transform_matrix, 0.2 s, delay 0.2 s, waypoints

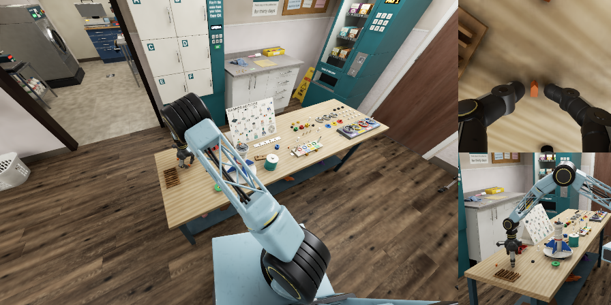R 729 378 24, 0 -1 -100, 78 -63 1, 24, tips 0 -25 176, 30 123 159, 0 23 178, -30 122 160. Base. Camera 19 192 877, 67 -10 -73, -14 -99 0
matrix: 0.627 0.779 0.005 0.729 0.779 -0.627 -0.006 0.378 -0.002 0.008 -1.000 0.024; gripper: 0.024; thumb: 0.000 -0.025 0.176; index: 0.030 0.123 0.159; middle: 0.000 0.023 0.178; ring: -0.030 0.122 0.160
base: 0.000 0.000 0.000

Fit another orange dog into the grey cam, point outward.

matrix: 0.621 0.784 0.010 0.729 0.784 -0.621 -0.008 0.379 0.000 0.013 -1.000 0.025; gripper: 0.012; thumb: 0.000 -0.017 0.176; index: 0.030 0.125 0.156; middle: 0.000 0.016 0.178; ring: -0.030 0.125 0.157
